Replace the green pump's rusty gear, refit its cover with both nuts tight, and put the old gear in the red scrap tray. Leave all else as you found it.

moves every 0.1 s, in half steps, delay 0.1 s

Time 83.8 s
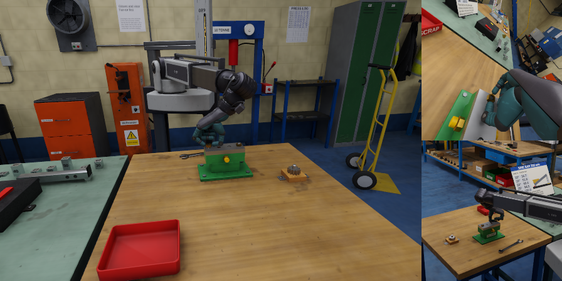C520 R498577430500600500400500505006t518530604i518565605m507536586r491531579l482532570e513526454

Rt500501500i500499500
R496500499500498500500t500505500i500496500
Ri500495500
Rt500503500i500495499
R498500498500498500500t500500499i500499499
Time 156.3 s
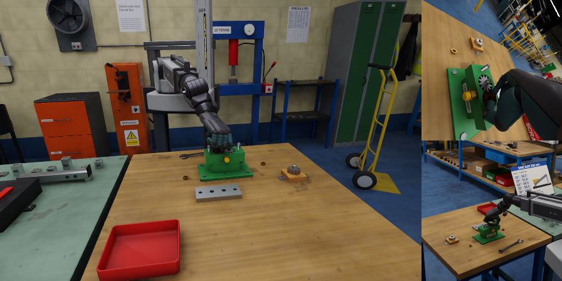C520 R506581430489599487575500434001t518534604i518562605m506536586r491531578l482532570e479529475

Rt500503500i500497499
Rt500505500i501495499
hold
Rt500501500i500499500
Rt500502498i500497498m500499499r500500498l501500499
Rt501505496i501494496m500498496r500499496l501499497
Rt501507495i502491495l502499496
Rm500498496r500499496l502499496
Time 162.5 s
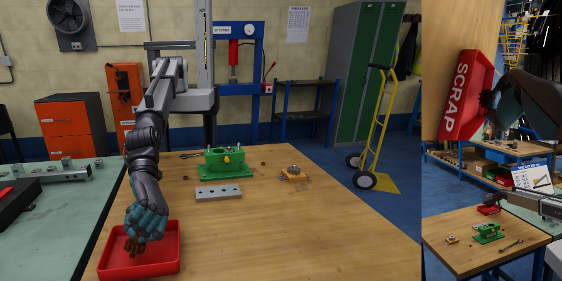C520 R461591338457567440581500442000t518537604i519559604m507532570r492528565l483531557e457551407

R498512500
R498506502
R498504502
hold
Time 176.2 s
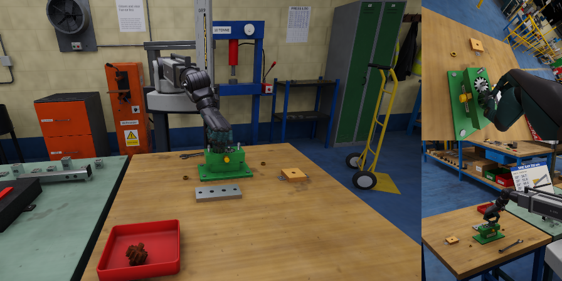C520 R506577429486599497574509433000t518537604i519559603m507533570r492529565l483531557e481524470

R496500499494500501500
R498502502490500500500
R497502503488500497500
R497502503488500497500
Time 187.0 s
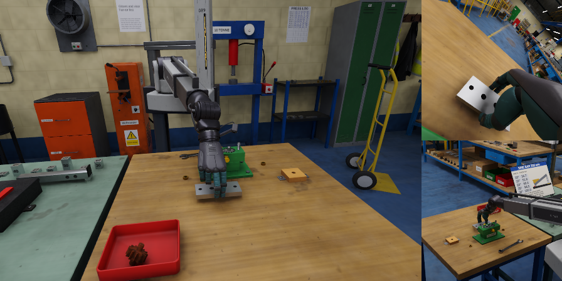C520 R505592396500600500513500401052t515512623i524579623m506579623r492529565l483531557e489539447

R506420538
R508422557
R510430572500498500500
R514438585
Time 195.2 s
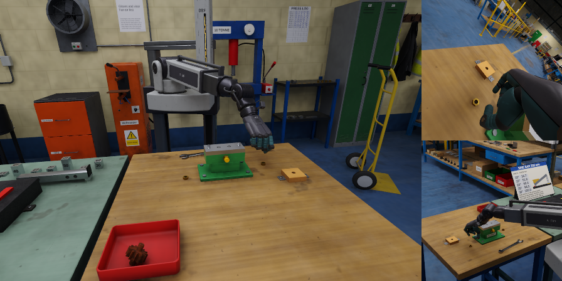C520 R547590442500600500545500411014t517524604i517569605m506537587r491531578l482532570e515536485

R506516501t500501500i501497499m500500499
R500510500500498500500t500504498i501493497m500499497r500499497l501500498
R498506500t500501500i500500499m501500500r500500499l500500501
Ri499502501m500500501r500500501
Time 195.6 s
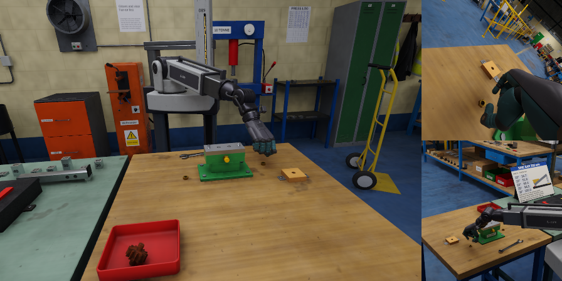C520 R548592443500600500547500412008t517528603i518565604m506536585r491531577l482532569e516538485

R497502497r500500501
hold
Ri500501500
R498498500
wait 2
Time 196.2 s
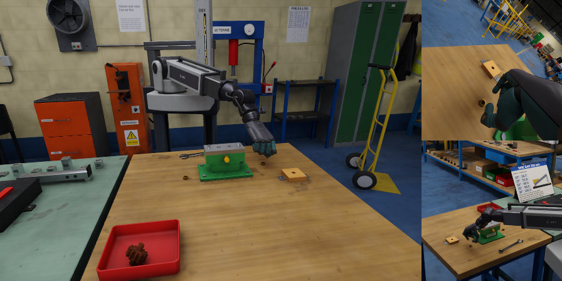C520 R548593443500600500547500412010t517527604i518568605m506536587r491531578l481532570e516539485

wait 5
R498510498500504500500
R498520498498510500500
R500532500498514500500
R500538500498516498500
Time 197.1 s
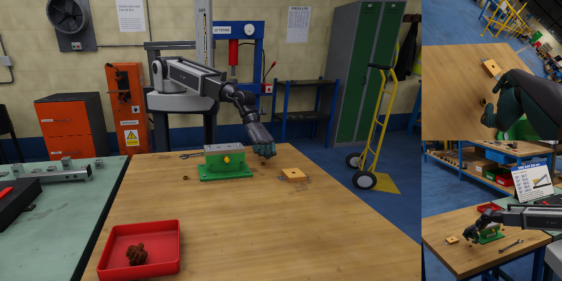C520 R548596443500600499543499410010t517527604i518568605m506536587r491531578l481532570e517542486

R498534500500512498500
R496524499500504500500
R498514500
R498506498
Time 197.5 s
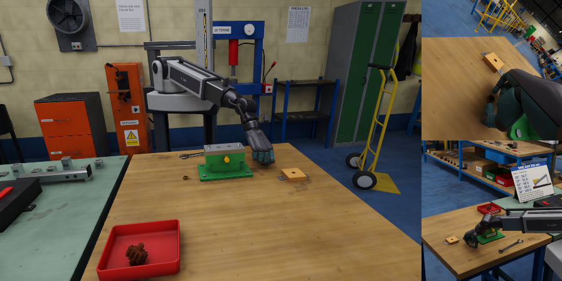C520 R548602443501600499537499407010t517527604i518568605m506536587r491531578l481532570e518547487

R498506498
hold
R498506500t501500500
Ri500501502
hold
Ri499501502
Rt500501501i499500502
Rt500505500i500497501
hold
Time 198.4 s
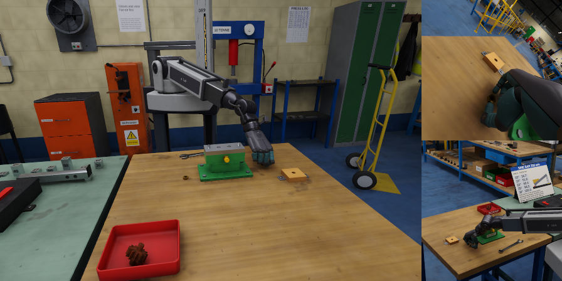C520 R548602443501600498537498407008t517529604i518567604m506536587r491531578l481532570e518547487

Ri500496500
Rt500502500i500496500
hold
Rt500502500i500496500
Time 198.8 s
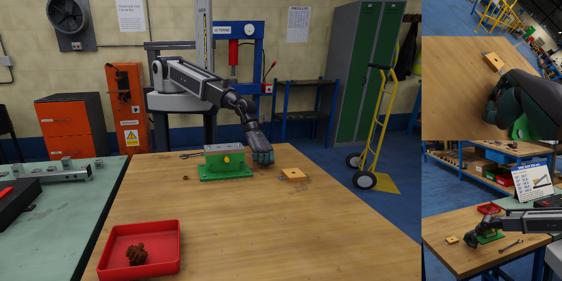C520 R548602443501600499537498407002t517533603i518563604m506536587r491531578l481532570e518547487

Ri500499501
Rt500499500m500500499r500500499l501500500
Rt500501499i500498500m500498496r500499496l502500497
Rl502499496
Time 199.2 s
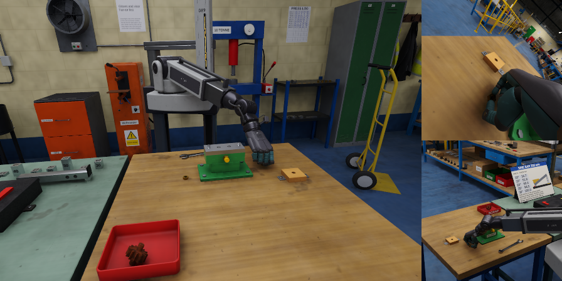C520 R548602443501600499537498407002t517533603i518562604m506536585r491531577l482532570e518547487

R498502500t501504499i501497499m500498496r500499496
R498500500i501496499m501498496r500499496l501499496
R498496500m501498496r500499496l501499496
R498486500500498500500m500499496r500499496l501500496
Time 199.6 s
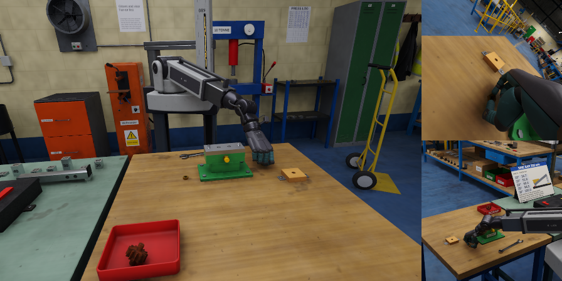C520 R548602443501600499537499407000t518533604i519562604m507533580r492530573l483531564e518547487

R498470498500486500500m500499496r500499496l501500497
R497458497500470500500m500499496r500499496l501500498
R493448496502446500500t500503498m500500496r500499496l501500498
R489438493502426500500
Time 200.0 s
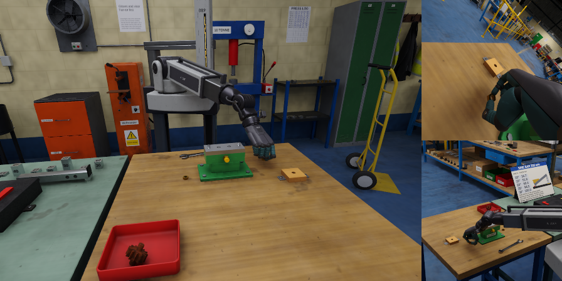C520 R548594443500600499557499418000t518534604i519562604m507532575r492528569l483530560e514540484

R484440490502414498500
R482446488502410498500
R480452487502410498500
R476456486502410498500
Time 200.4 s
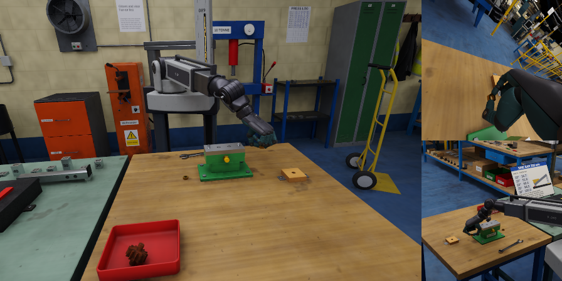C520 R545582441500600499595500469000t518534604i519562604m507533574r492528568l484530559e504530468

R471460485502412498500
R467464484502412500500
R463468483502410500500
R459472483504412501500
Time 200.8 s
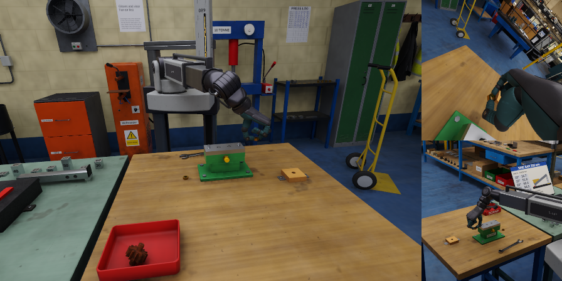C520 R538574438501600499594500533000t518534604i519562604m507533574r492528568l484530559e502524449

R450478478504412501500
R446484478502412502500
R450496478502430502500
R457506482503448503500
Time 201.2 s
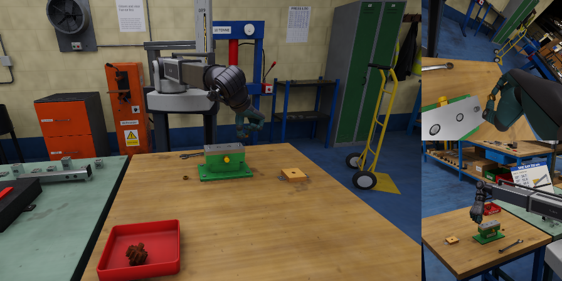C520 R528571434501600499559500581000t518534604i519562604m507533574r492528568l484530559e504521433

R472510490502468502500
R487510495502484502500
R494508499502494502500
hold
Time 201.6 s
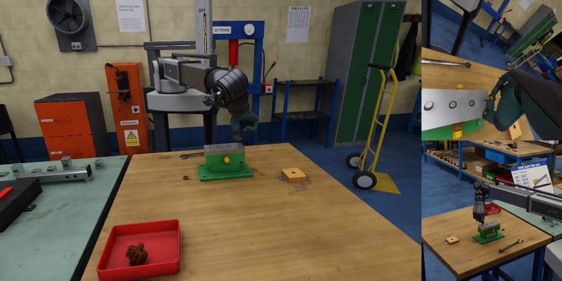C520 R525573433500600500545500589000t518534604i519562604m507533574r492528568l484530559e505523429

R498502500500498500500
R498504498
hold
hold
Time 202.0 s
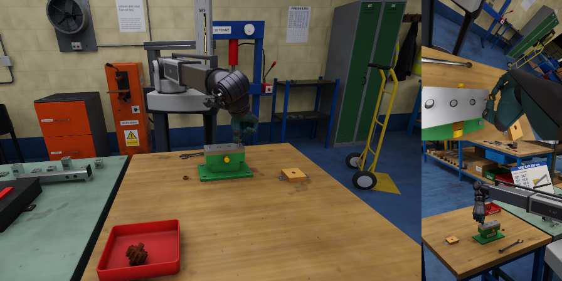C520 R525574433500600500544500590000t518534604i519562604m507533574r492528568l484530559e505523429

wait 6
R498502500
R498504500
R498508498
R498512498
R498512498
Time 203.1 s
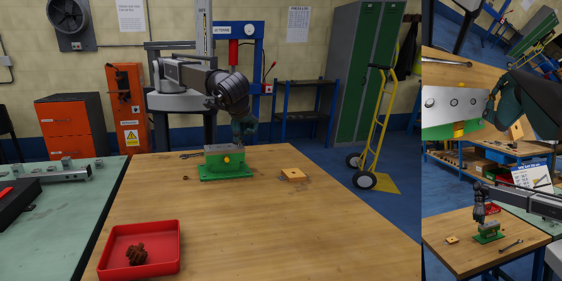C520 R525575432500600500544500590000t518534604i519562604m507533574r492528568l484530559e505525429

R498510500500502500500
R498504500500508500500
R498502500500518500500
R497502497500538500500
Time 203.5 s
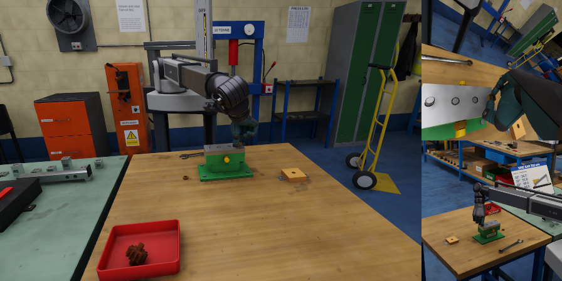C520 R525577432500600500548500588000t518534604i519562604m507533574r492528568l484530559e504526429

R497500497500558500500
R496500499498582500500
R494502499498600500500
R494502499500606500500
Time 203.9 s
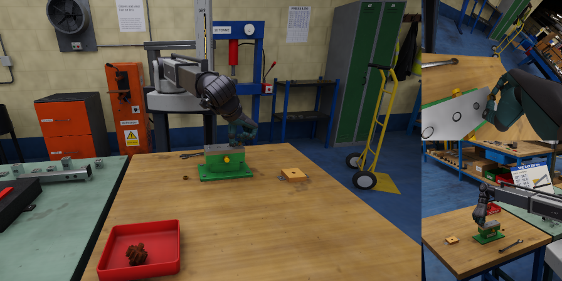C520 R524577432500600500584500554000t518534603i519562604m507533574r492528568l484530559e493526440

R496500499500608500500
R496500499498610500500
R494500501496608499500
R494502501498610500500
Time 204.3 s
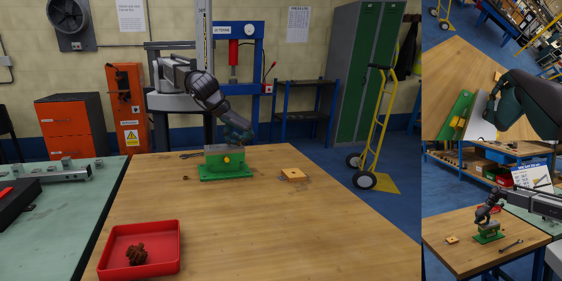C520 R524577432500600501597501476000t518534603i519562604m507533574r492528568l484530559e487526461

R496502501498610502500
R496500501498608502500
R496500501498608502500
R498500502498608502500
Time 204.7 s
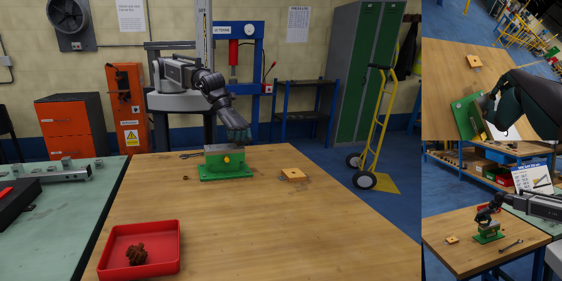C520 R523577433501600502549501413000t518534603i519562604m507533574r492528568l484530559e496525478

R498500502497608503500
R498500502497610503500
R498500500497612503500
R500500500499608504500
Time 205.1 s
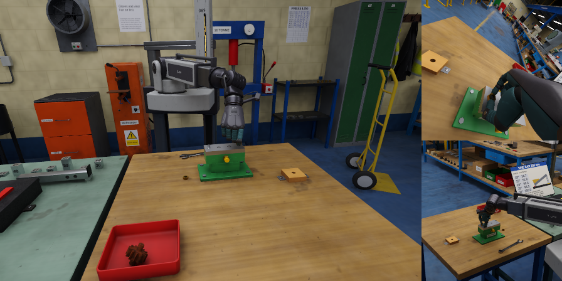C520 R523577433501600501470501404000t518534603i519562604m507533574r492528568l484530559e514526480

R500500500500608502500
R500500500502610502500
R500500498502610502500
R500500498502610502500
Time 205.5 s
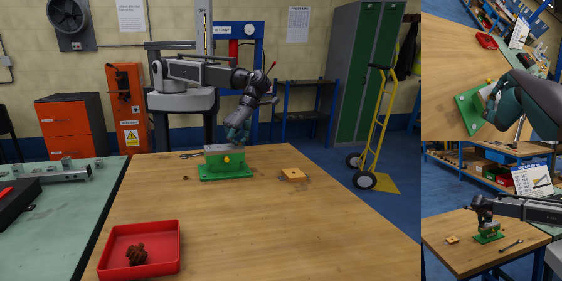C520 R524577434501600500411501455000t518534603i519562604m507533574r492528568l484530559e531526467

R500500498502604502500
R498498498503564503500
R497498497504522501500
hold
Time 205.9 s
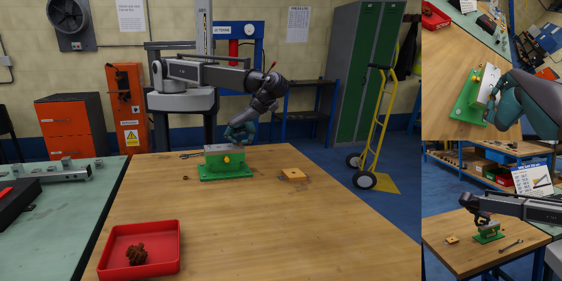C520 R524577434500600499401500512000t518534604i519562604m507533574r492528568l484530559e536526454

hold
Rt500502499i500497499m500500499
R496500499502498500500t500501500i500499500
R496500499502492500500t500499500i500501500m500500501r500500499
R496500499502480500500m500500501r500500499
